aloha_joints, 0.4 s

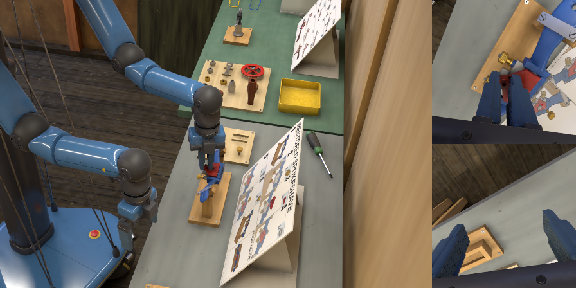R joints -1 31 74 0 -105 1, 613 -210 132, 0 0 -100, 0 100 0, 94. L joints -13 37 64 0 -101 -37, 632 83 138, 0 0 -100, 77 63 0, 13. Torso joints 791. Base. Camera 1166 -887 1157, -35 68 -65, 87 49 4
[-0.236, 0.647, 1.115, -0.001, -1.759, -0.648, 0.14, -0.011, 0.534, 1.290, 0.000, -1.824, 0.011, 1.00, 0.791, 0.000, 0.000, 0.000]

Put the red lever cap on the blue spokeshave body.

[-0.235, 0.642, 1.099, -0.001, -1.736, -0.648, 0.09, -0.011, 0.534, 1.291, -0.001, -1.825, 0.011, 1.00, 0.791, 0.000, 0.000, 0.000]
